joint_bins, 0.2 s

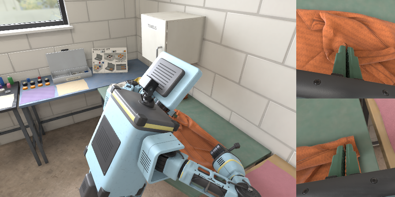R joints 106 63 -97 125 -157 63 82, 558 -279 41, 76 0 -65, 0 -100 0, 4. L joints 102 59 -88 136 -148 80 82, 492 228 57, 67 0 -75, 0 -100 0, 3. Torso joints 364. Base. Camera -259 -724 950, 40 75 -52, 88 -48 -1

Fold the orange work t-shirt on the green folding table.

127 129 127 130 128 129 128 14 129 129 122 132 129 129 132 0 127 128 128 128
